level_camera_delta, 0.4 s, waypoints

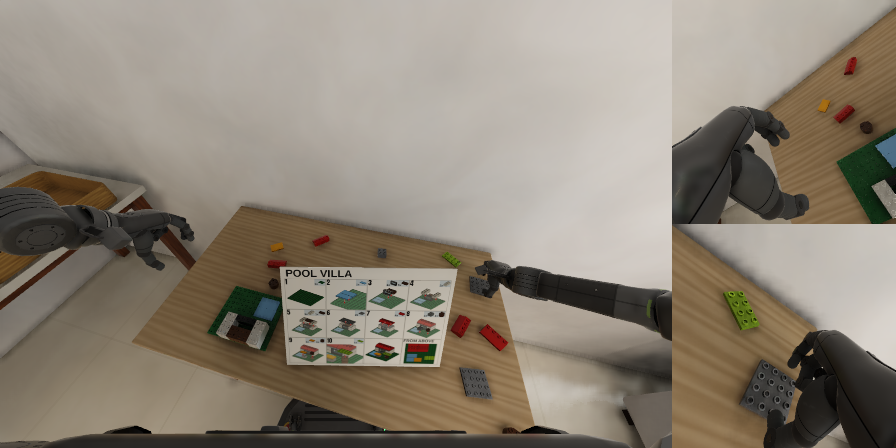R 501 695 371, 0 100 0, 34 0 94, 34, tips 15 13 110, 15 81 112, 6 43 74, -10 40 66, -21 39 59. L -368 411 302, 0 100 0, -26 0 -97, 68, tips 15 -5 124, 24 -89 126, 6 -88 125, -10 -40 66, -21 -39 60. Base. Head 0 47. Camera 724, 0 73 68, 100 0 0

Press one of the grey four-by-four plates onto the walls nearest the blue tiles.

R500527501500500500499t500500500i500500499m500500500r500500500l500500500 L500500500500500500499t500501500i500499500m500500500r500500500l499500499 B500500500
